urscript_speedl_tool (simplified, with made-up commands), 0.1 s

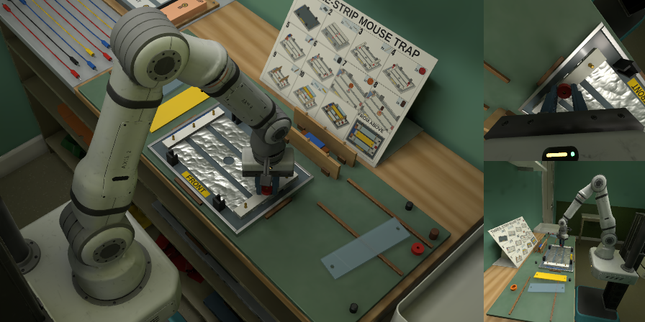R 48 1127 830, 0 100 0, -100 0 0, 24. Base. Camera 1181, -1 78 63, 100 1 0

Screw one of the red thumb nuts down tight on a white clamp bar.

speedl(in_tool([0.000, 0.000, 0.000, 0.00, 0.00, 0.00]), a=5)
rq_move(224)
set_base([0.000, 0.000, 0.00])
